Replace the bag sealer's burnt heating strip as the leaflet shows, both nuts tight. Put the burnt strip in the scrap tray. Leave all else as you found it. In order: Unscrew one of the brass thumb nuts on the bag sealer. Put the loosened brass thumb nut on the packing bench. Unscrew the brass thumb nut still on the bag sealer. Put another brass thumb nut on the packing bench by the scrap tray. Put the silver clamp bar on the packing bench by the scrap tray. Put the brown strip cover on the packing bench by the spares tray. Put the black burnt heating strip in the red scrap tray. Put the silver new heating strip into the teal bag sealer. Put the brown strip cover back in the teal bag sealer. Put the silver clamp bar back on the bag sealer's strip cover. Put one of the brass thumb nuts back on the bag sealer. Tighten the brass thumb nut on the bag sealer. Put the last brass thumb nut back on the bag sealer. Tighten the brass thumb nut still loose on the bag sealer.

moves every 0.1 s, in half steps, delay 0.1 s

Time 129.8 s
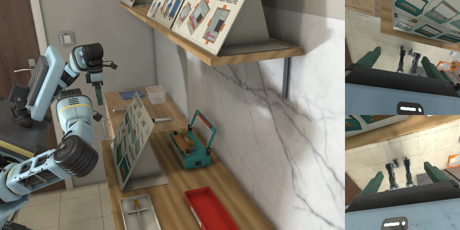C523 R404661550501600500524499403110e422625478 L410637630501600500524500403110e363619680

hold
R500496500e505506504 L500496500
R500486500e513514511 L498486499e498488499
R498476499e515512516 L498474499e496476499
R498466499e513504518 L498464499e494464498
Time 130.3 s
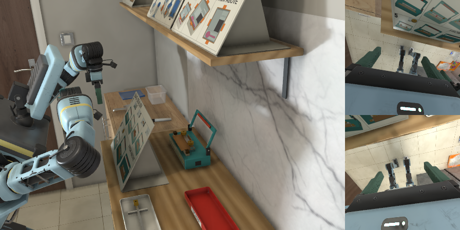C523 R404658550501600500524499403110e424627480 L409634630501600500524500403110e363616679

R500456500501500498500e510494519 L498456499e493456495
R500448500e507486520 L500448500501500498500e494452493
R500446500e504480518 L500446500e495452492
R500452500e501478513 L500452500e494456493
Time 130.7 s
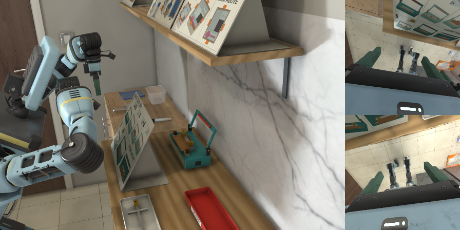C523 R404645550502600500524500403110e426624484 L409621630502600500524500403110e361606678

R500458500e500476511 L500458500e496460494
R500462500e501476509 L500462500e495460496
R500460500e499472508 L500460500e495458496
R500458500e496466505 L500458500e495458496
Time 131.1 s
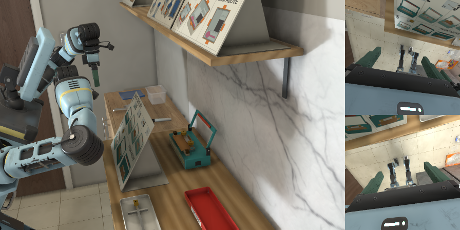C523 R404636550502600500524500403110e426619486 L409612630501600500524500403110e360597677

R500458500e496462500 L500458500e495458496
R500458500e494458500 L500458500e495458496
R500460500e493458497 L500458500e495458496
R500458500e493456497 L500458500e495458496
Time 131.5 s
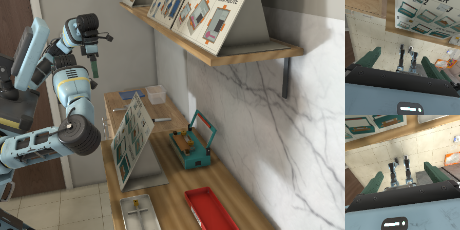C523 R404628550502600500524499403110e424610486 L409604630501600500524500403110e359587676

R500456500e492456499 L500456500e495456496
R500456500e491456496 L500456500e495456496
R500458500e491456496 L500458500e495456496
R502466501e489460494 L502466501e494460498
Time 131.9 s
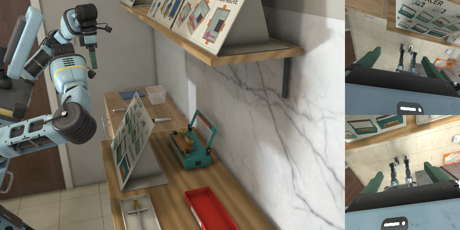C523 R404618550502600500524499403110e422601485 L409593630501600500524500403110e358578675

R502476501e489468494 L504478501e494466498
R502490501e495486496 L504492501499500502500e498482499
R502500501499500502500 L502502501
hold
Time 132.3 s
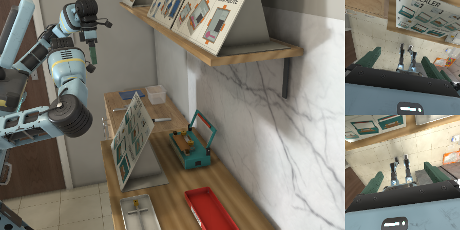C523 R404616550501600500524499403110e421597484 L410592630500600500524500403110e358573675

hold
L498494499
hold
B501501503
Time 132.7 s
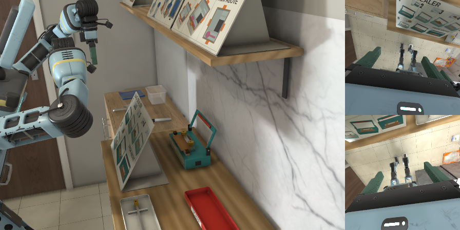C523 R404616550501600500524499403110e421597485 L409592630501600500524500403110e358573675

B506502513
B514505528
B521509543
B526512555
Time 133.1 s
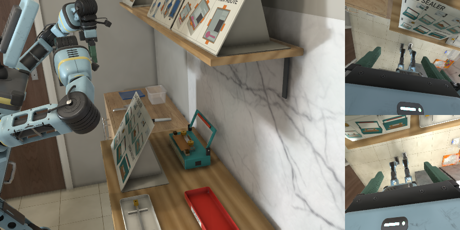C523 R410616563501600500534500406110e431597496 L407592643501600500534500406110e353573681

B530514564
B533515570
B534515571
R500500500 B533514569
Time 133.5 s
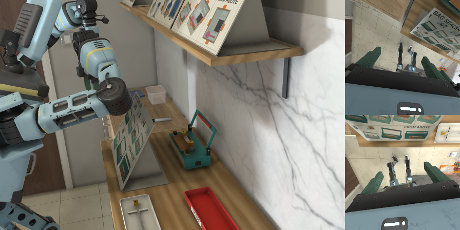C523 R418616594501600500553499415110e452597532 L399592672501600500553500415110e338573697

B530513564
B526512555
B520509542
B513506528
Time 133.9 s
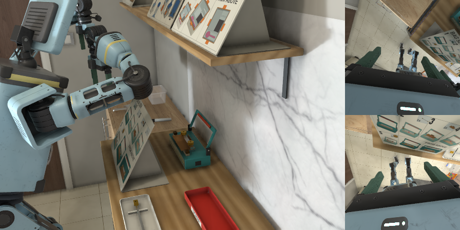C523 R420616618501600500565499424110e464597564 L389592692501600500565499424110e324573707

B506503514
hold
hold
hold
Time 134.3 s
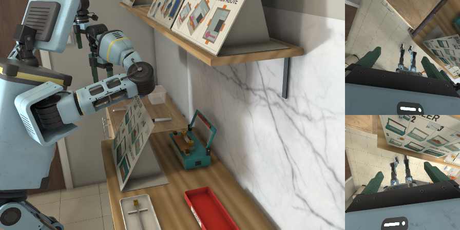C523 R419616619501600500566499425110e465597568 L388592692501600500566500425110e321573709

hold
hold
hold
hold
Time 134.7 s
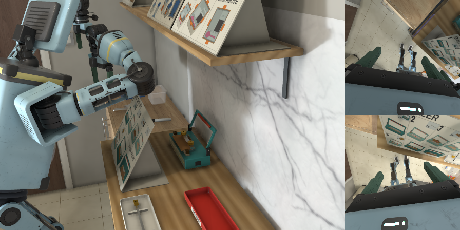C523 R419616619501600500566499425110e465597568 L388592692501600500566500425110e321573708

hold
E488501
E463504
E429508
E397512
E372515
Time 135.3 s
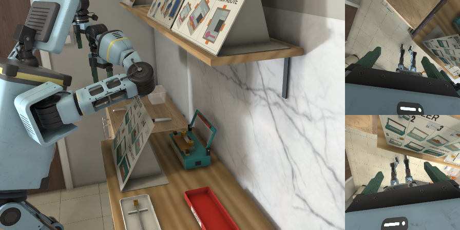C523 R419616619501600500566499425110e465597568 L388592692501600500566500425110e321573709

E359516
E359516
E372515
E398512
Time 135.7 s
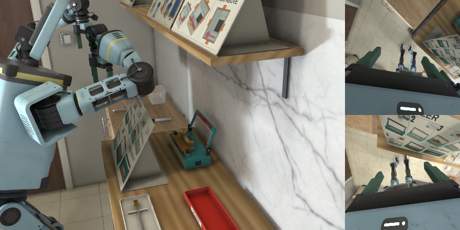C523 R419616619501600500566499425110e465597568 L388592692501600500566500425110e321573709

E432508
hold
hold
hold
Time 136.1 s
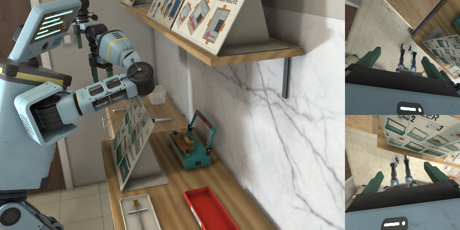C523 R419616619501600500566499425110e465597568 L388592692501600500566500425110e321573709

hold
hold
hold
R501500498500502500460
R506504484500508500460e506492474
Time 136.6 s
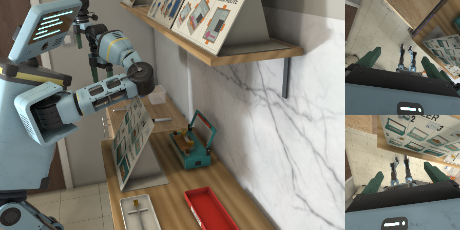C523 R420616619501600500566499425110e465597568 L388592692501600500566500425110e321573709

R514508467500516500460e509480446
R525514444500526500500e512470408
R532520424500536500500e506466377
R537520410500542500460e497470360
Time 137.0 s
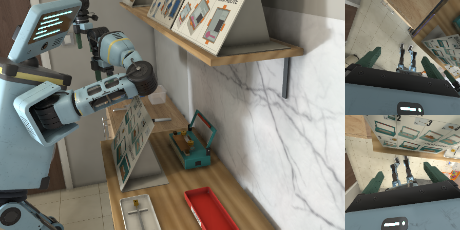C523 R425619608501600500550500414093e467591550 L388591692501600500566500425110e321573708

R542526405500544502460e492500364
R542520405500544500460
R541524403498546500472
R544524404500546500500
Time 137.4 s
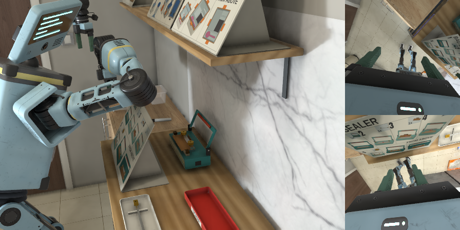C523 R434624587501600500518500402037e465595521 L388592692501600500566500425110e321573708

R544524404500546500500
R542524405498546500500
R542524405498546500500
R542524405500546498500
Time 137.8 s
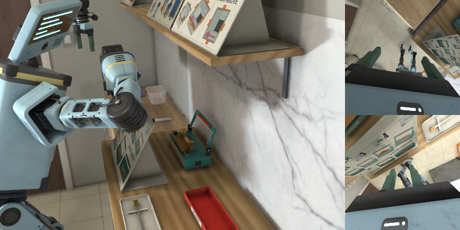C523 R444630563500600501479501402036e455606496 L388592692501600500566500425110e321573709

R544522404500546498500
R544522404498546500500
R547524408498548500500
R557524415500550498500
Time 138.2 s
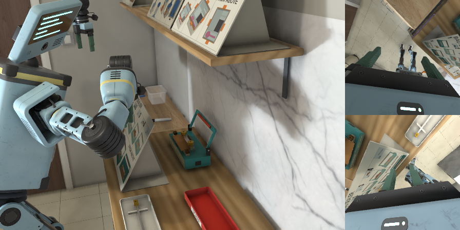C523 R454636543500600501446500416036e438615478 L388592692501600500566500425110e321573709

R570524426500550498500
R585524445498552500500e471486483
R599522467498552500500e498470499
R607522489500550498500
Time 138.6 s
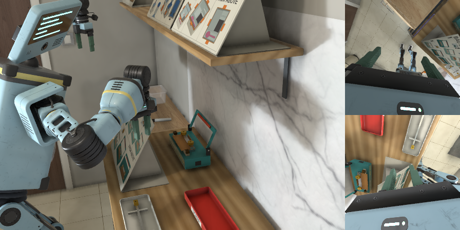C523 R470640533499600500421499439036e431613473 L388592692501600500566500425110e321573709

R608520510500548498500
R604522529500548498500
R597526548500548498500
R584528563500548498500
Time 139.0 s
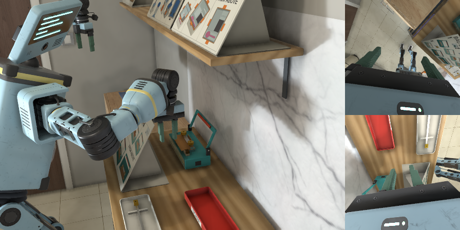C523 R492645537499600500404499472036e443613482 L388592692501600500566500425110e322574708

R570528573500544498500
R554524565501534498500
R540518550501524498500e535500541
R525512535500512498500
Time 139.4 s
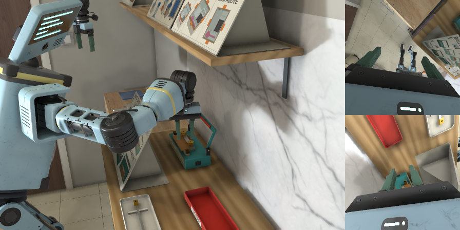C523 R504650549499600500400499498036e454614494 L388592692501600500566500425110e322573708

R516506523500504498500
hold
hold
R500500502
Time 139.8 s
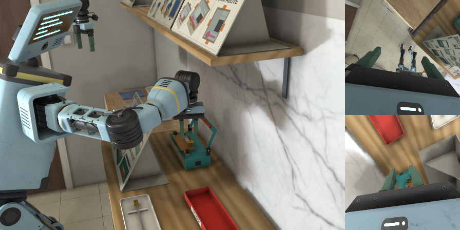C523 R506651552500600500400500500036e456614497 L388592692501600500566500425110e321573709

hold
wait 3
Re499492496
hold
Re499486496
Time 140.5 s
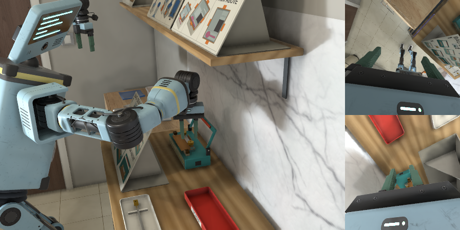C523 R506651552500600500400500500036e456613497 L388592692501600500566500425110e321573709

R500500500
Re499486496
hold
Re498486499 Le500498498
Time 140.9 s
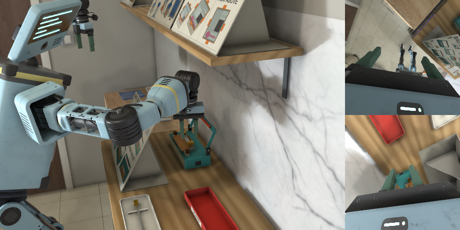C523 R506651552500600500400500500036e455610496 L388592692501600500566500425110e321573708

hold
Re498486499 Le500502500
hold
Re498484499 Le498502500
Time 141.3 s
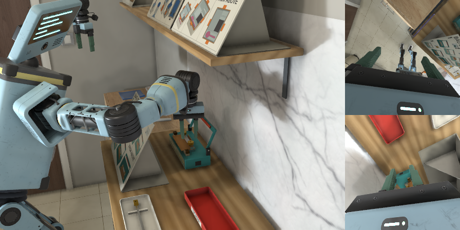C523 R506651552500600500400500500036e455608496 L388592692501600500566500425110e321573708

hold
R500498500e496484501
Re496484499
hold
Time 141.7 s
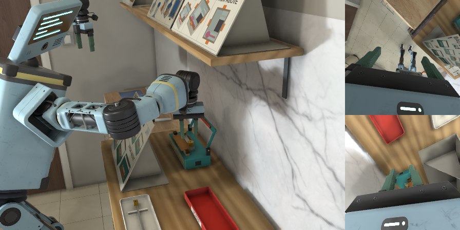C523 R506650553500600500400500500036e455604496 L388592692501600500566500425110e321573708

hold
hold
hold
R500504515500512500500
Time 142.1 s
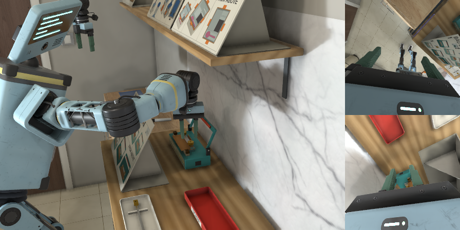C523 R506651552500600500400500500036e455604496 L388592692501600500566500425110e321573708

R500508531500528500500e513498517
R501514553500544500500e523498533
R504520571500560502500e528494546
R503524586500572500500e532484560
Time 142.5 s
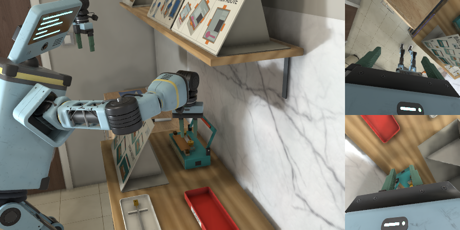C523 R506653561500600500403500525036e459603503 L388592692501600500566500425110e321573708

R503526592500578500500
R501526595500582500500
R501526595502582500500
R501526595502582500500
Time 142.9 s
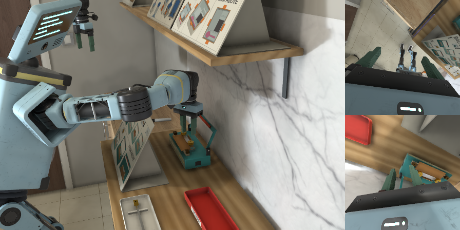C523 R507659584500600500440500580036e465600519 L388592692501600500566500425110e321573708

R503526592500582500500e522490585
R501528586500580500500e515490583
R502532574500574500500
R501536545500558500500
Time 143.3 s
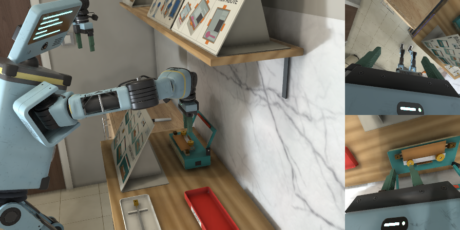C523 R507665602499600500494500600036e469599537 L388592693501600500566500425110e321573708

R500536516500540498500
R500530500500520498500
R500520498502506500500
R500510500
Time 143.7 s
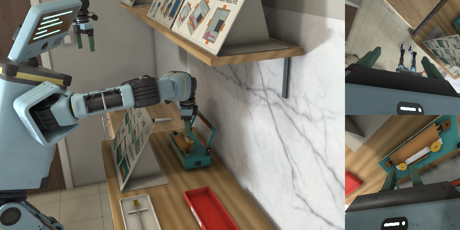C523 R507672604500600500513500599036e469601539 L388592692501600500566500425110e321573708

hold
hold
hold
hold
R500502500500514500497
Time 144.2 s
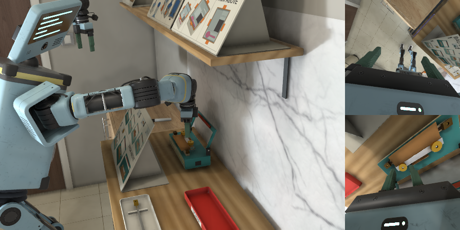C523 R507672604500600500513500599036e469602539 L388592692501600500566500425110e321573708

R502504500500534500500
R504506499498558500500
R504508499498576500500
R504510499500588500500e500492506
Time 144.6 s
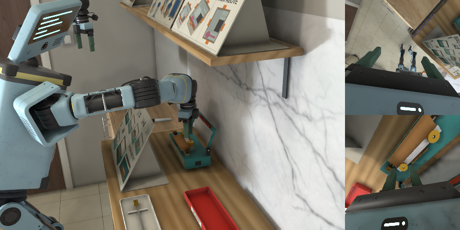C523 R508674604500600500558500582033e469602540 L388592692501600500566500425110e321573708

R506510499500596500500
R504510499500598500500
R504510499500596500500
R504512499498592500500
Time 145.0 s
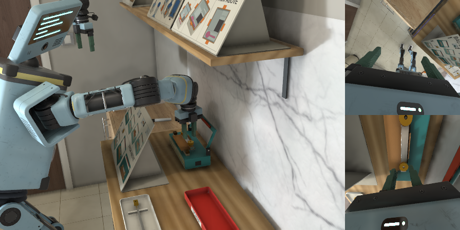C523 R509676604500600500595500531033e469601541 L388592692501600500566500425110e321573708

R506512499498582500500
R504514501500560500500
R502518500500538500500
R500524498500518500500
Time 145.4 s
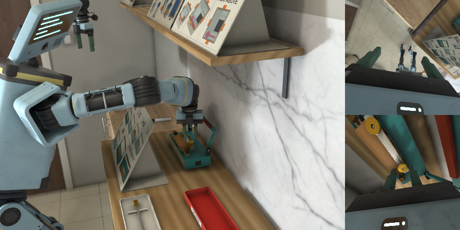C523 R509679604500600500599500485033e469602542 L388592692501600500566500425110e321573708

R500524500
R500514500
R500504500500500500467
hold
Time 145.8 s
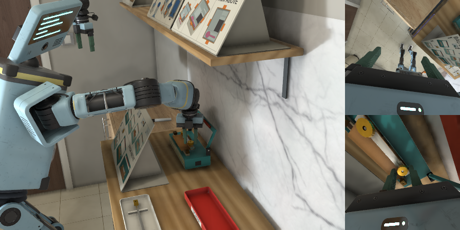C523 R510682604500600500598500482030e470603543 L388592692501600500566500425110e321573708

hold
hold
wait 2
R500500500500476500500e498494500
R500500500500450500500
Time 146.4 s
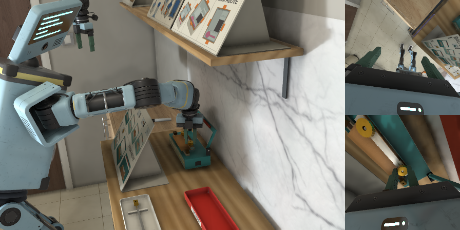C523 R510682604500600500599500489024e470603543 L388592692501600500566500425110e321573708

R500500500500420500500e502518491
R500500500502396500500
R500500500502384501500
R500500500500382500500
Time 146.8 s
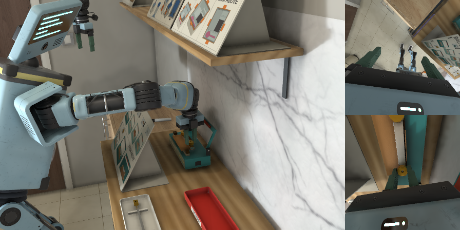C523 R509682604500600500575500566024e470606541 L388592692501600500566500425110e321573708

R500500500500382500500
R500500500500382500500
R500500500502382500500e499500496
R500500500502382500500
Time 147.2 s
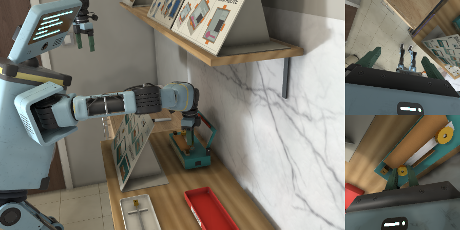C523 R509682604500600500508500600024e470608541 L388592692501600500566500425110e321573708

R500500500502382500500
R500500500502382500500
R500500500502380500500
R500500502502382500500
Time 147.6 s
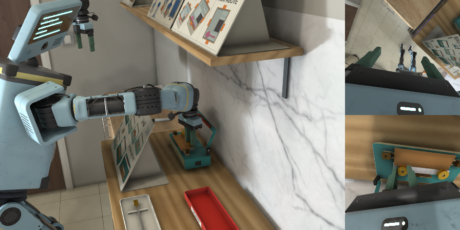C523 R509682604500600500427500569024e470609540 L388592692501600500566500425110e321573708

R500498502502382500500e500498498
R500498502502382500500
R500498500500382500500
R500498500500382502500
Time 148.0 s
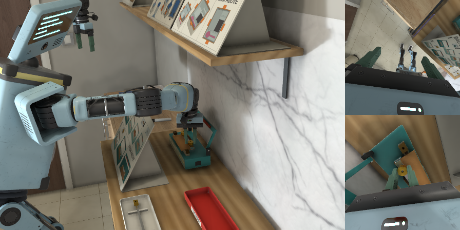C523 R510682604500600500401500487024e470610540 L388592692501600500566500425110e321573708

R500498500502382501500
R500498502502382500500
R499498502500382500500e501500504
R498498500500382500500
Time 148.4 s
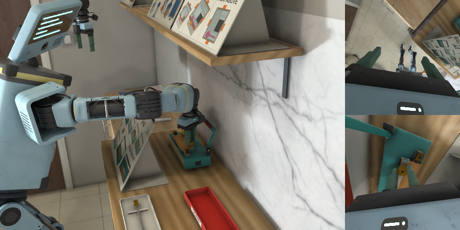C523 R510682604500600500447500415024e470611540 L388592692501600500566500425110e321573708

R498498500502380500500
R498498500502380500500
R498498500502382500500e500498498
R498498500502386500500
